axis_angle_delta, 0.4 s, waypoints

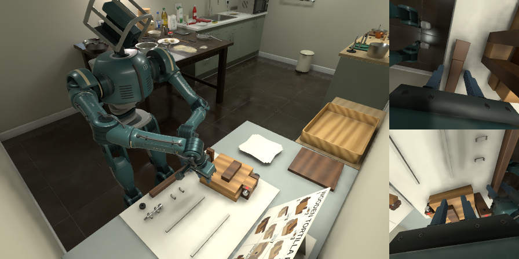R 604 -63 138, -2 33 -94, -100 -5 0, 32. L 434 13 29, 0 0 -100, 100 0 0, 48. Base. Camera 988 -548 824, -54 60 -59, 74 67 1

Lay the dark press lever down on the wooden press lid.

right position: 0.0 0.0 0.0
left position: 0.0 0.0 -0.6; rotation: -0.47 -0.88 0.05 0.1
base: 0.0 0.0 0.0
